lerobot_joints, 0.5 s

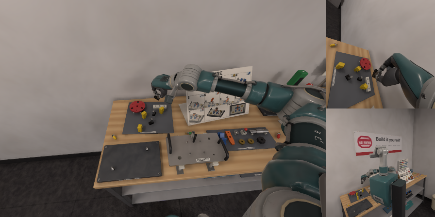R joints 78 65 -82 111 60 -41 16, 590 -175 242, 32 0 -95, 76 60 25, 0, tips 15 37 124, 16 56 126, 6 46 63, -10 43 56, -22 42 51. Torso joints 825. Base. Head -20 47. Camera 128 -32 666, 64 -23 -73, -34 -94 0
{"j1.pos": 77.5, "j2.pos": 64.6, "j3.pos": -81.7, "j4.pos": 111.4, "j5.pos": 60.0, "j6.pos": -40.6, "j7.pos": 16.5, "grip.pos": 0, "thumb_x.pos": 14.9, "thumb_y.pos": 36.5, "thumb_z.pos": 124.4, "index_x.pos": 15.9, "index_y.pos": 56.5, "index_z.pos": 125.8, "middle_x.pos": 6.3, "middle_y.pos": 45.5, "middle_z.pos": 62.6, "ring_x.pos": -9.8, "ring_y.pos": 42.8, "ring_z.pos": 55.9, "little_x.pos": -22.0, "little_y.pos": 42.0, "little_z.pos": 50.6, "t1.pos": 825.0, "forward.pos": 0.0, "left.pos": 0.0, "turn_left.pos": 0.0, "pan.pos": -20.0, "tilt.pos": 47.0}

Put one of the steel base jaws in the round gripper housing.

{"j1.pos": 73.8, "j2.pos": 79.3, "j3.pos": -75.5, "j4.pos": 120.2, "j5.pos": 45.5, "j6.pos": -48.0, "j7.pos": 42.0, "grip.pos": 0, "thumb_x.pos": 15.8, "thumb_y.pos": 47.7, "thumb_z.pos": 120.2, "index_x.pos": 17.7, "index_y.pos": 45.0, "index_z.pos": 121.8, "middle_x.pos": 6.2, "middle_y.pos": 45.6, "middle_z.pos": 62.5, "ring_x.pos": -9.9, "ring_y.pos": 43.0, "ring_z.pos": 55.8, "little_x.pos": -21.3, "little_y.pos": 41.2, "little_z.pos": 50.9, "t1.pos": 825.1, "forward.pos": 0.0, "left.pos": -0.1, "turn_left.pos": 0.0, "pan.pos": -19.9, "tilt.pos": 47.0}
